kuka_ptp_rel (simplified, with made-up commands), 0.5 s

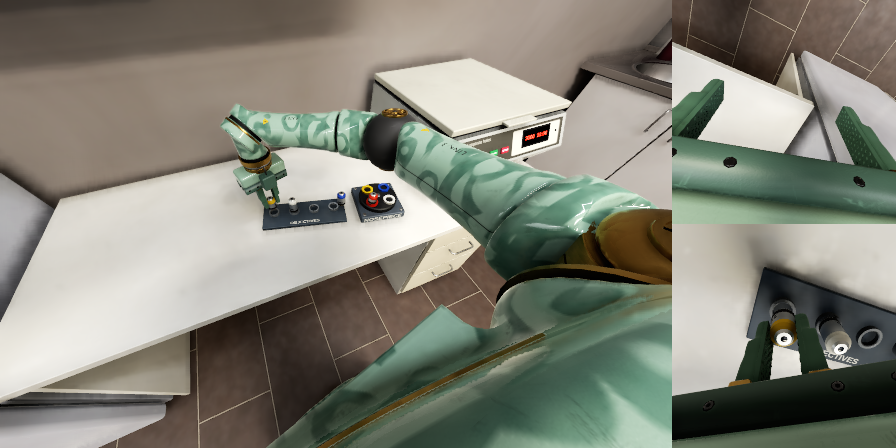R joints 91 17 -87 60 -132 103 5, 631 -133 814, 0 -1 -100, 10 -100 1, 23. L joints 8 118 6 118 144 -93 56, 402 405 1004, 0 0 -100, 0 100 0, 110. Torso joints 234. Base. Head -34 52. Camera 175 -42 1260, 51 -34 -79, -56 -83 0

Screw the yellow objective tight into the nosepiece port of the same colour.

R: PTP_REL {A1 7.29, A2 15.24, A3 -3.25, A4 16.29, A5 5.05, A6 3.69, A7 -21.59}
R: GRIP(18.1)
L: PTP_REL {A1 -0.09, A2 -0.01, A3 0.03, A4 -0.08, A5 -0.01, A6 0.01, A7 -0.06}
